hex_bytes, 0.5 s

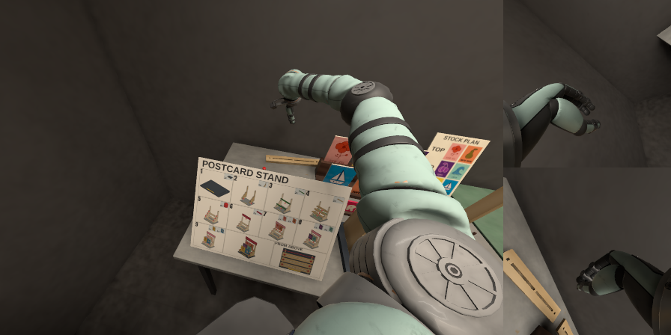R 206 354 688, 38 92 -10, 5 9 99, 0, tips 13 35 105, 20 42 105, 6 42 105. L -487 224 73, -10 96 24, 29 26 -92, 18, tips 13 -24 105, 20 -54 105, 6 -54 105. Base. Head -33 38. Camera 583, 4 69 73, 100 -6 0

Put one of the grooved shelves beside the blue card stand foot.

7D47CECF47D5AAA80C5107FF64481381799680F7F99B38108078047FB800800800C7B800800800800800800800800800800800800800800
